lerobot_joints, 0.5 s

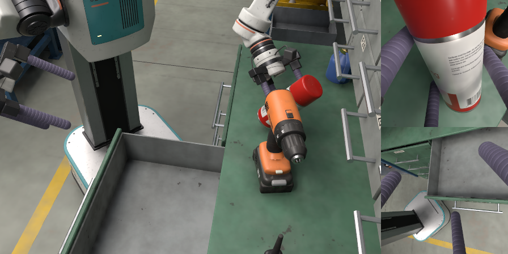R joints 152 74 47 95 -8 -88 136, 583 -330 419, 26 73 -63, 96 -15 22, 116. L joints 107 60 74 121 25 66 74, 706 202 237, 83 -10 -55, 7 -96 27, 92. Torso joints 601. Camera 1169 -429 919, -58 40 -71, 56 83 0
{"right_j1.pos": 151.9, "right_j2.pos": 73.6, "right_j3.pos": 47.0, "right_j4.pos": 95.0, "right_j5.pos": -8.0, "right_j6.pos": -87.6, "right_j7.pos": 135.9, "right_grip.pos": 100, "left_j1.pos": 106.5, "left_j2.pos": 59.7, "left_j3.pos": 73.8, "left_j4.pos": 121.0, "left_j5.pos": 24.6, "left_j6.pos": 66.1, "left_j7.pos": 73.7, "left_grip.pos": 79, "t1.pos": 601.1}

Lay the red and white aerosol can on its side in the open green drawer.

{"right_j1.pos": 151.9, "right_j2.pos": 73.6, "right_j3.pos": 46.9, "right_j4.pos": 95.0, "right_j5.pos": -8.1, "right_j6.pos": -87.5, "right_j7.pos": 135.9, "right_grip.pos": 100, "left_j1.pos": 108.6, "left_j2.pos": 47.3, "left_j3.pos": 78.5, "left_j4.pos": 123.2, "left_j5.pos": 39.9, "left_j6.pos": 85.1, "left_j7.pos": 81.3, "left_grip.pos": 66, "t1.pos": 601.5}
